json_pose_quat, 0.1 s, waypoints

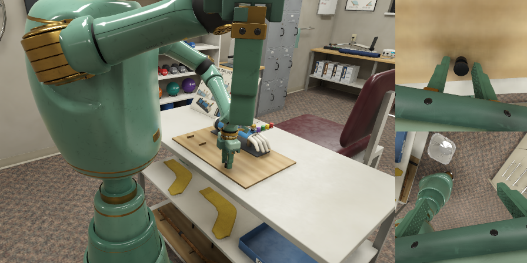R 397 -437 535, 0 0 -100, 0 -100 0, 110. L 358 247 29, 0 1 -100, 52 -86 0, 36. Base. Camera 397 -725 620, -15 89 -42, 98 18 3
{"right": {"position": [0.397, -0.437, 0.535], "rotation": [0.000, -1.000, 0.000, -0.002], "gripper": 0.110}, "left": {"position": [0.358, 0.247, 0.029], "rotation": [0.003, -0.963, -0.269, -0.003], "gripper": 0.036}, "base": [0.000, 0.000, 0.000]}

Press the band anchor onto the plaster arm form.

{"right": {"position": [0.397, -0.437, 0.534], "rotation": [0.000, -1.000, 0.000, 0.000]}, "left": {"position": [0.359, 0.247, 0.030], "rotation": [0.004, -0.962, -0.271, -0.004]}}
